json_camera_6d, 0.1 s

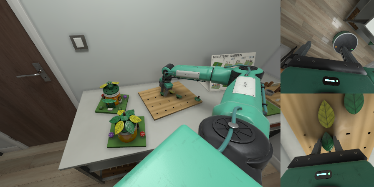R 189 -3 835, 0 74 67, 39 62 -68, 40. L -584 309 77, 0 74 67, 79 -41 46, 110. Base. Head -38 42. Camera 595, 0 -74 -67
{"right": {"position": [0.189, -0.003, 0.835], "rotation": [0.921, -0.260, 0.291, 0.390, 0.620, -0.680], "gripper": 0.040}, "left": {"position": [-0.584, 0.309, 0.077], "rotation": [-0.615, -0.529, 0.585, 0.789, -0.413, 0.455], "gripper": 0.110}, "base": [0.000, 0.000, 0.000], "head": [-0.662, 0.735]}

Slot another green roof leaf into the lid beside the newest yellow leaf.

{"right": {"position": [0.189, -0.010, 0.829], "rotation": [0.921, -0.260, 0.291, 0.390, 0.621, -0.680], "gripper": 0.030}, "left": {"position": [-0.584, 0.309, 0.077], "rotation": [-0.615, -0.529, 0.585, 0.789, -0.414, 0.455], "gripper": 0.110}, "base": [0.000, 0.000, 0.000], "head": [-0.662, 0.735]}
